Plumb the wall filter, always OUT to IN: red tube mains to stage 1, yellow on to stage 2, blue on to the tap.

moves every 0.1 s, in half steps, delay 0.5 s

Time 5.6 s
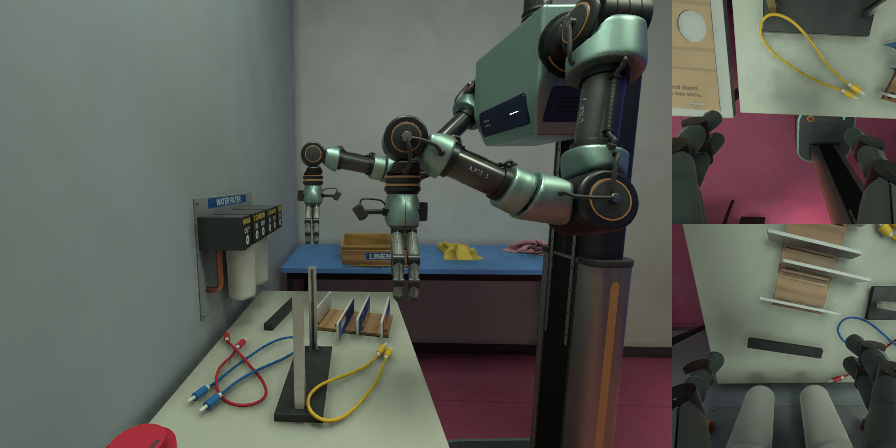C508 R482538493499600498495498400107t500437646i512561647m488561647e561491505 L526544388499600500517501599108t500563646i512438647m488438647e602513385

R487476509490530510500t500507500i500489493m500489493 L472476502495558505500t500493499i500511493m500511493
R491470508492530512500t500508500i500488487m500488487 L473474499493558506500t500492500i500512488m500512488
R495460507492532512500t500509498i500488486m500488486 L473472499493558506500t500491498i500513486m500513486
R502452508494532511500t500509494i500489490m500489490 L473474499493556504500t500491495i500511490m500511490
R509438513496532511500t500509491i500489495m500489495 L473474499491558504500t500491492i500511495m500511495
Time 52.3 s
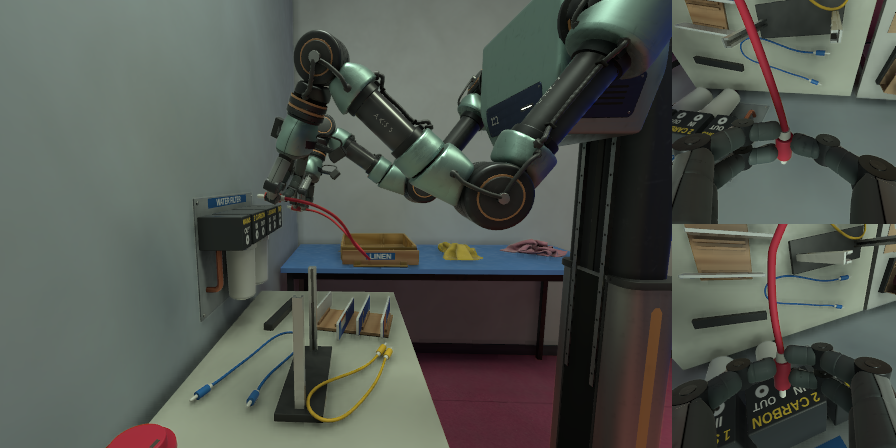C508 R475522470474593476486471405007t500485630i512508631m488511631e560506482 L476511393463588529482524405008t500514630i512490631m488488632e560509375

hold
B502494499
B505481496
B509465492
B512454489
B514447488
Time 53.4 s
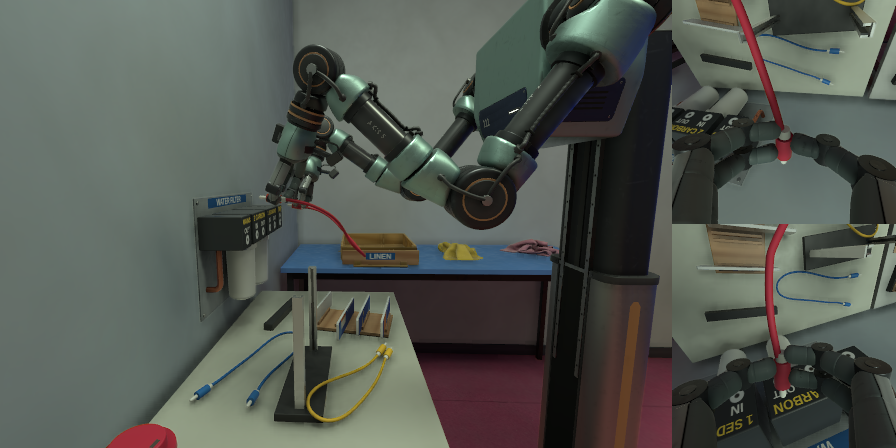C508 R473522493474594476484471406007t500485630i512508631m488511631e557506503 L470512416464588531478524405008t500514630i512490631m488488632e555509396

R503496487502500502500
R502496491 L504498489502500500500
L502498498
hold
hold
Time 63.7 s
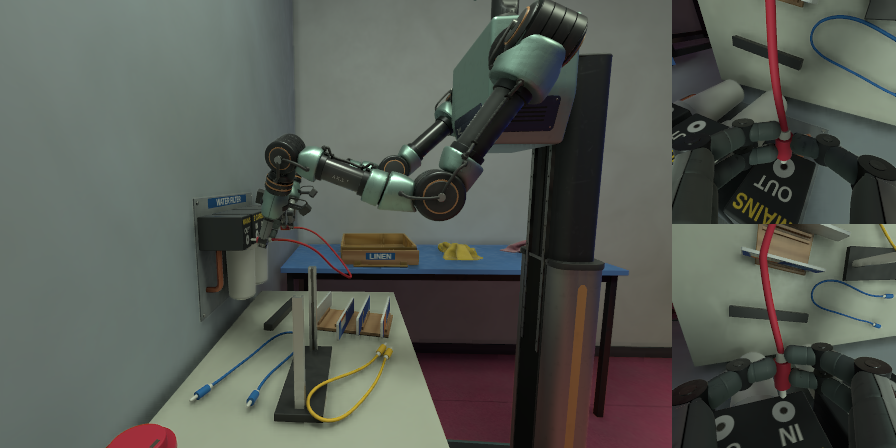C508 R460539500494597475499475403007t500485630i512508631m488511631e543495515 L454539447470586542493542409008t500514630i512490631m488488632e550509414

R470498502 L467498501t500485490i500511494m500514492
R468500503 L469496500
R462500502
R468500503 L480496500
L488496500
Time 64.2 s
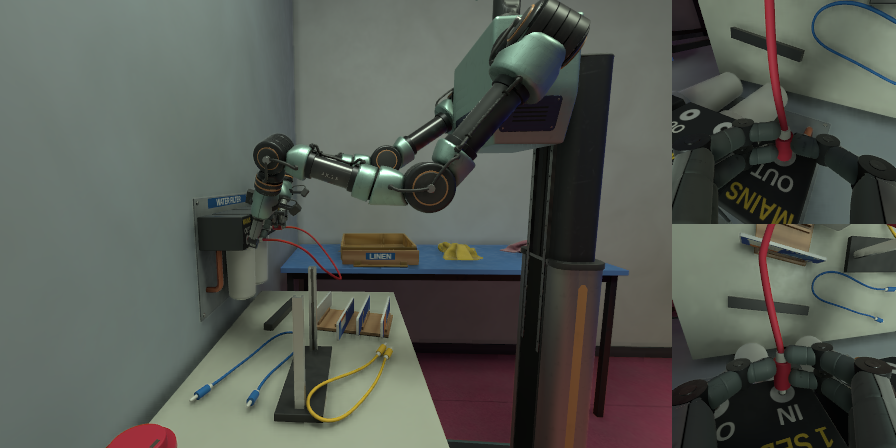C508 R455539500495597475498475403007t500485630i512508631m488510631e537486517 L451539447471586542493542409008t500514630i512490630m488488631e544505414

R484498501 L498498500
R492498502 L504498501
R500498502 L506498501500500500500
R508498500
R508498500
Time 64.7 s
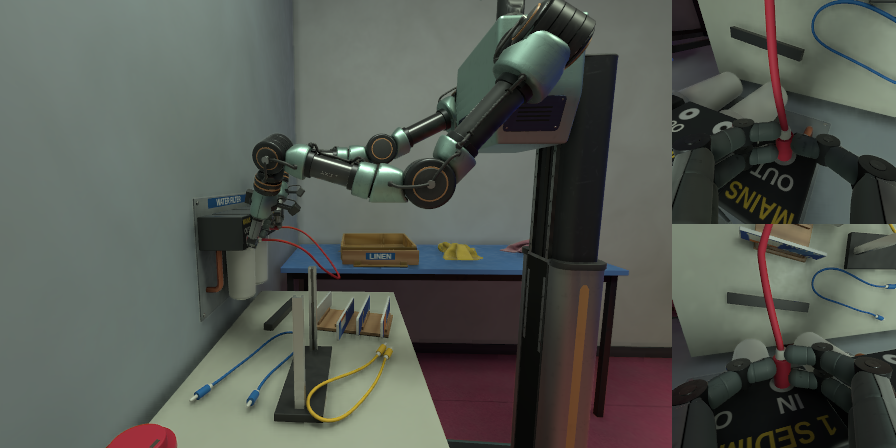C508 R453539500496597475498474403007t500485630i512508631m488510631e533480518 L451539447470586542493541409008t500514630i512490630m488488632e544505414

Lt500486491i500510495m500513493
Lt500485490i500511494m500514492
Lt500488493i500508496m500511494
Lt500489493
hold
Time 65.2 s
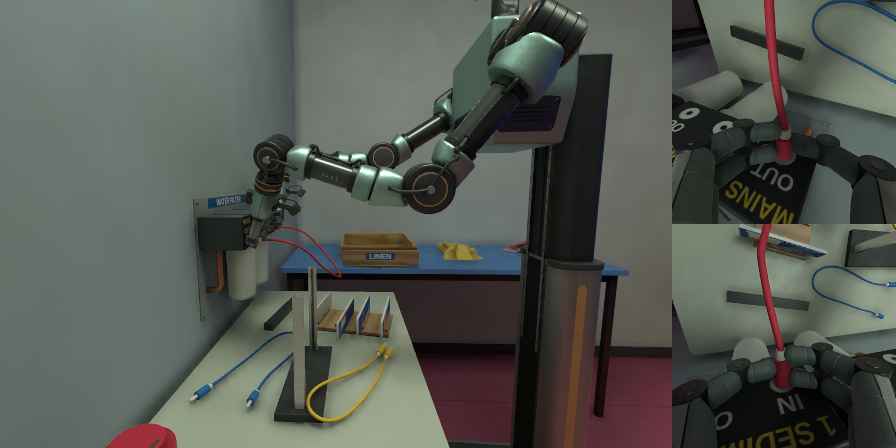C508 R453539500494597475498475403007t500485630i512508631m488510631e537486517 L451539447470586542493542409007t500514630i512490630m488488632e546506414

L506498499
L508498500t500488493
Lt500487491i500509495m500512493
Lt500485490i500510494m500513492
Li500511493m500514492
hold
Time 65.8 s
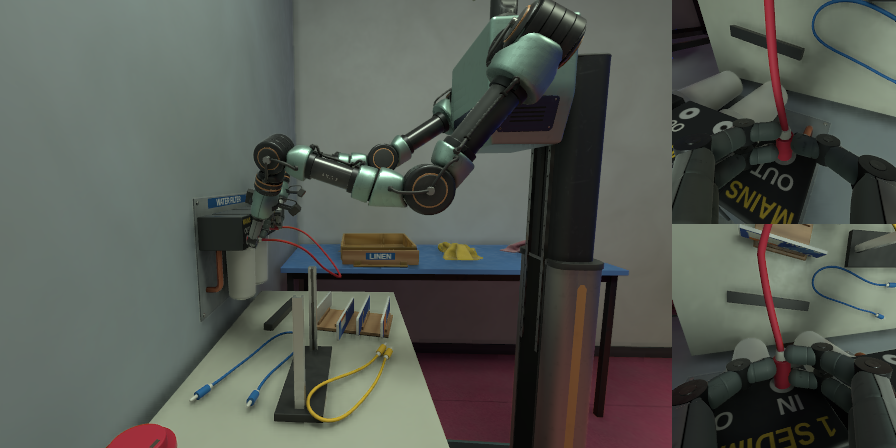C508 R453539500494597475498475403007t500485630i512508631m488510631e537487516 L451539447469586542493542409008t500514630i512490631m488488632e547507414

hold
hold
hold
hold
hold
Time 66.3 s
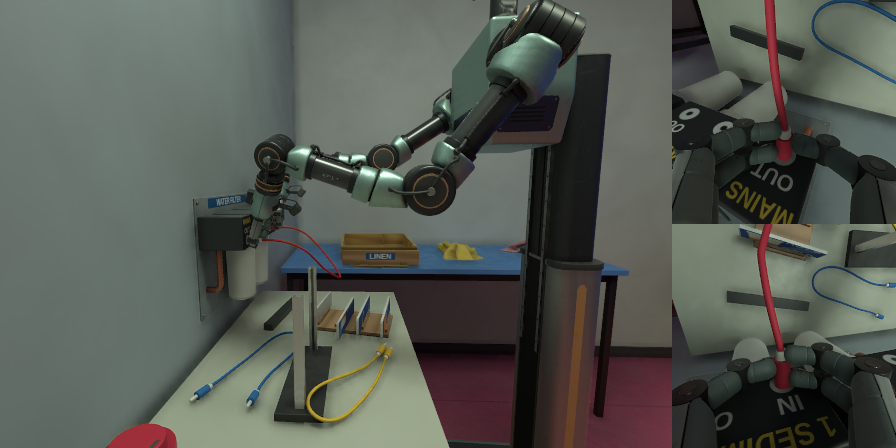C508 R453539500494597475498475403007t500485630i512508631m488510631e537487516 L451539447469586542493541409007t500514631i512490631m488488632e547507414

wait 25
Lt500488493i500508496m500511494
hold
hold
Rt500512493i500491495m500489494 L502496500t500490494i500506496m500509495
R506498501t500504498i500501498m500498497 Lt500499498i500498498m500501497
R506496501t500494499i500510499m500509499 L504496499t500507499i500490499m500492498
R509492502t500490501i500513500m500510499 L505492497t500511499i500487500m500490499
R511480502500502498500t500488502i500515501m500513500 L511478494500498500500t500511500i500488501m500488500
R511464504500506498500t500493501i500509501m500508500 L512460489500492500500t500506500m500493501
R509444504499516496500t500498500 L509434486499480496500i500497500
R511432504496526493500m500501500 L507412484500466492500m500499500
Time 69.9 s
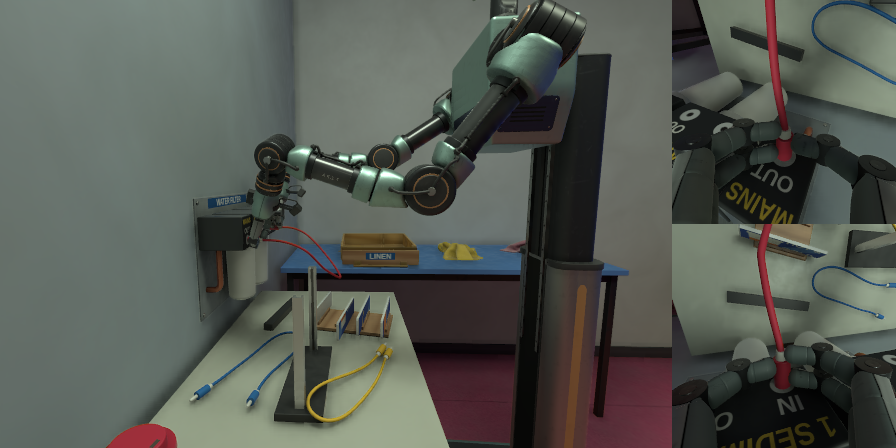C508 R454539501495597475498475403008t500485630i512509630m488511631e537487517 L451539447470586542493542409009t500514630i512489631m488488631e547507414

R509422502496536489500t500501499 L502396479500448490500
R507426503495546487500 L499400478500434488500
R505440503494550489500 L499422474501428485500
R506458507494548491500 L500446469501426484500
R508476511496546493500 L504474462502424481500
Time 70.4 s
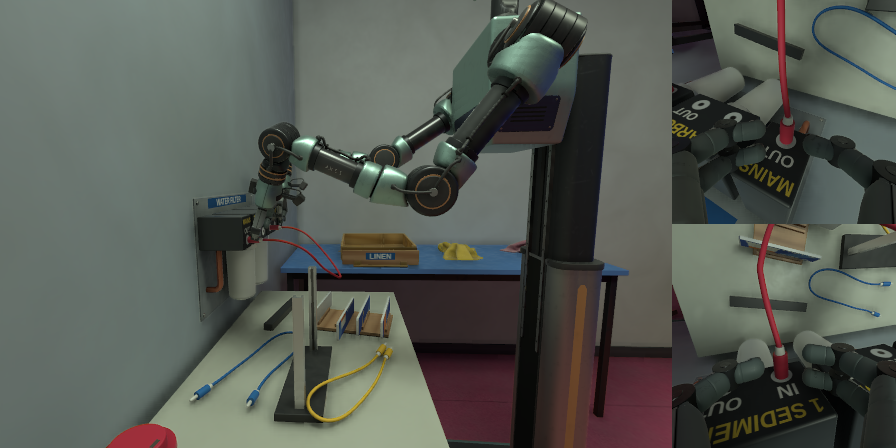C508 R456530501495597475490474404032t500475630i512524631m488523630e537487517 L453528444467586538503541409031t500525629i512476631m488477631e546506415

R509490513499544494500 L508498460504424481500
R513504516499542494500 L511520455506424480500
R516514517501538494500 L513536452506426480500
R518522519502536491500 L517550452510426480500
R519528521502534491500 L521558451512426481500
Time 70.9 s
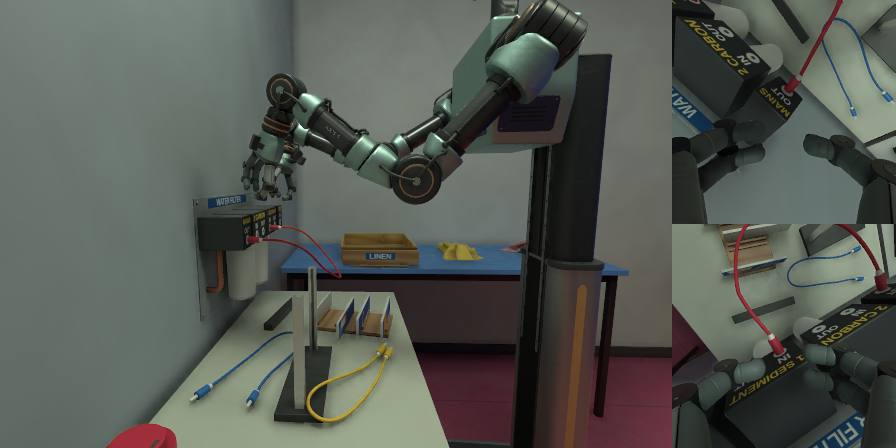C508 R457514503492596472446473421031t500475629i512524631m488523630e536486518 L453508436462592513566537434031t500525630i512476631m488476631e540500421

R523534522502534491500 L522562450517426482500
R525534521500534490500 L521560453518428486500
R527534521500534488500 L520556457520428486500
R526534519498536488500 L519550463520430488500
R526534519496538489500 L520544467520428490500
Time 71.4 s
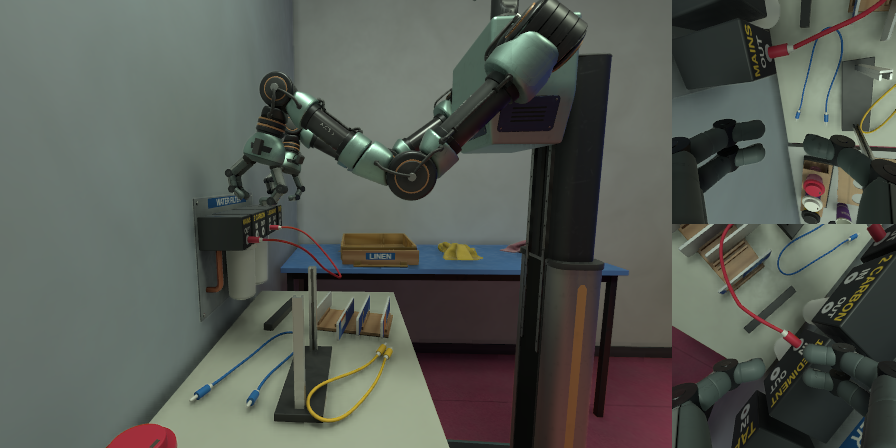C508 R460519508489597476419478445031t500475629i512524631m488523630e541492519 L456519422477597499597523497031t500525630i512476631m488476631e540501416

R526530517496540489500 L518534476518430490500
R526530519494542489500 L516526480516432490500
R524528518492542491500 L517518482514438489500
R520522516494534493500 L516512478511454492500
R517512513495522497500 L516506476507472494500
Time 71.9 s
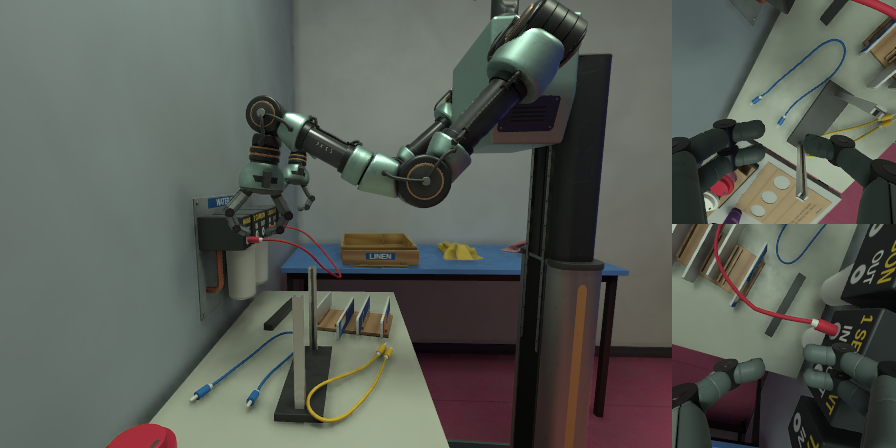C508 R466528513492597478405486472031t500475629i512524631m488523630e547498521 L461533412488599504583508555031t500525630i512476631m488476631e543504403

R512504508 L511502483504486497500
R507500503500502500500
L502498502
hold
hold
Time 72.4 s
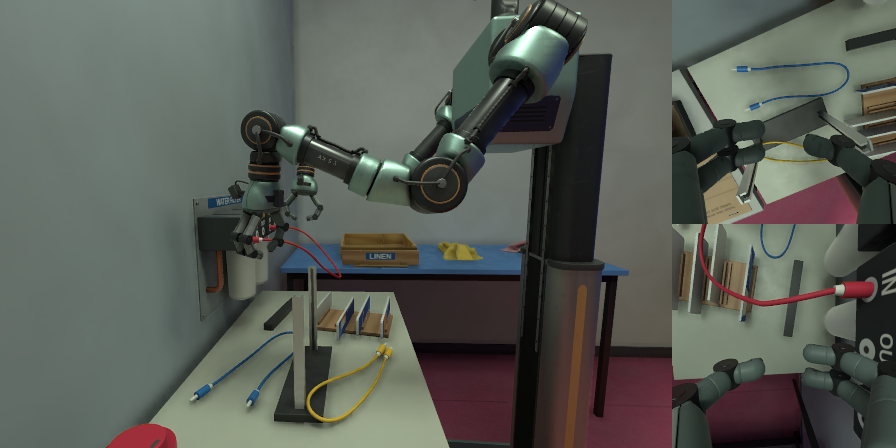C508 R472536518491597476401493509031t500475629i512524631m488523630e553504525 L465539406493599512542492591031t500525630i512476631m488476631e545506395

hold
L502498500
L500498500
hold
hold
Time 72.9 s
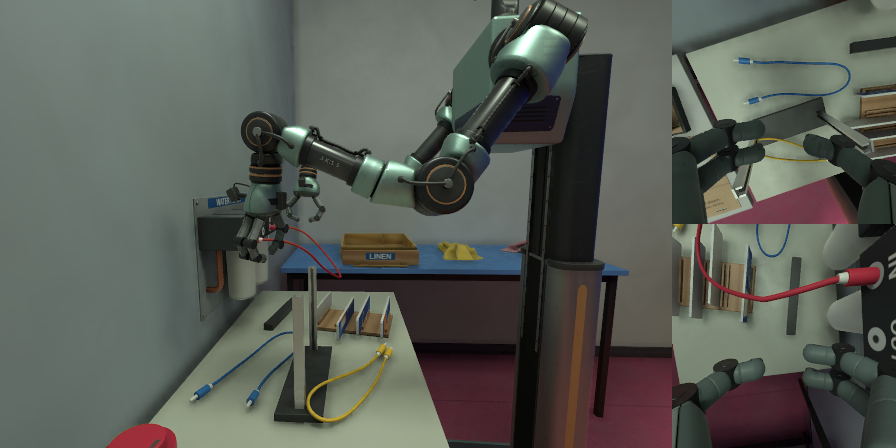C508 R472536518491597476401493510031t500475629i512524631m488523630e553504526 L465540405493599512540492591031t500525630i512476631m488476631e546506394

hold
B496499501
B486496502
B472491505
B458487508
B449484509
B445483509
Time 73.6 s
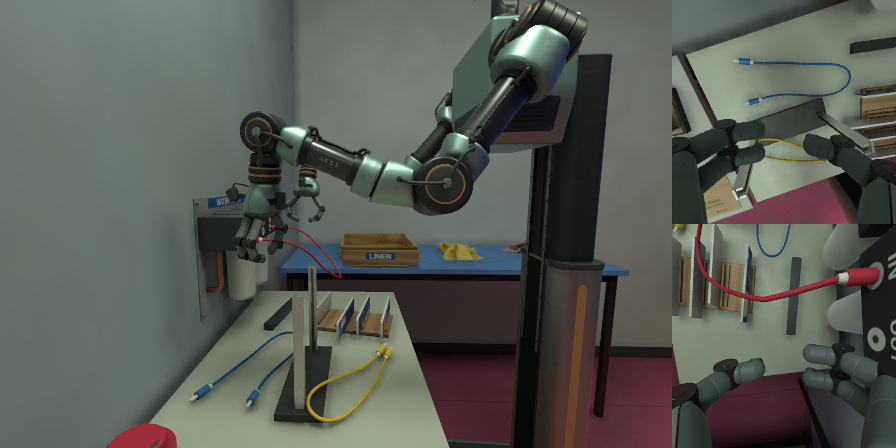C508 R472536518491597476401493509031t500475629i512524631m488523630e554504526 L465540405493599512540492591031t500525630i512476631m488476631e546506395

B448484509
B454486509
B466490507
B480494504
hold
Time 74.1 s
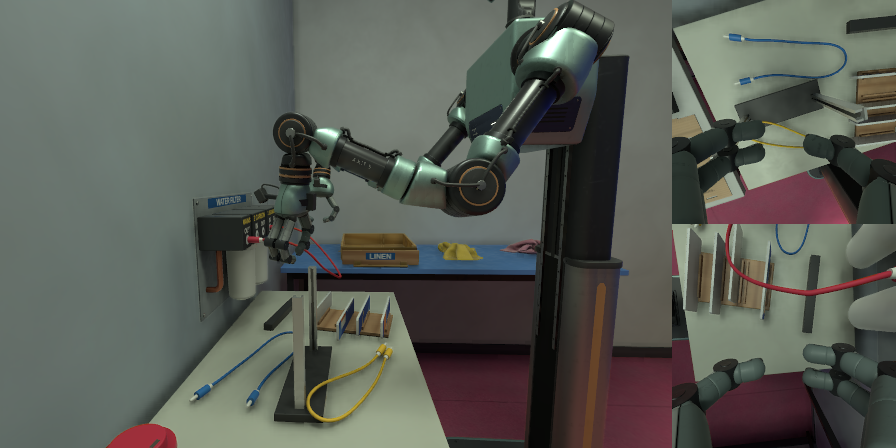C508 R491536519492597476400493507031t500475629i512524631m488523630e575505529 L487539406493599512538492592031t500525630i512476631m488476631e571506398

hold
hold
L502498500
hold
hold
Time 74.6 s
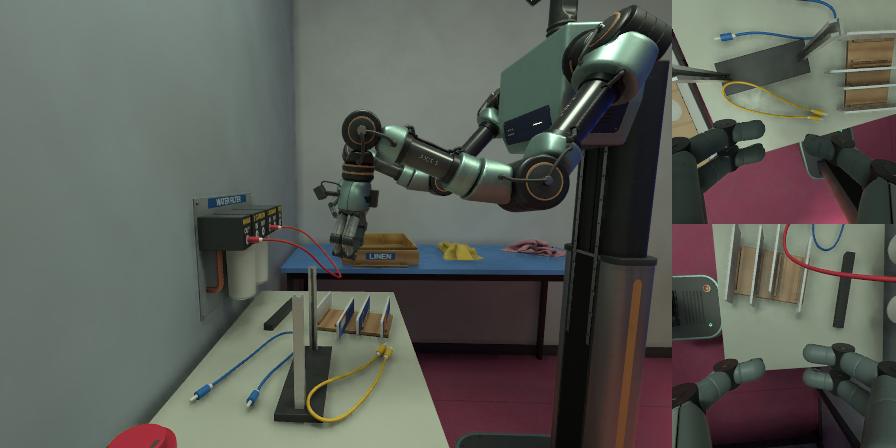C508 R510535520492597475400493505031t500475629i512524631m488523630e589504532 L508539407492599512535492593031t500525630i512476631m488476631e588506400

hold
hold
hold
hold
L511514502500494500500
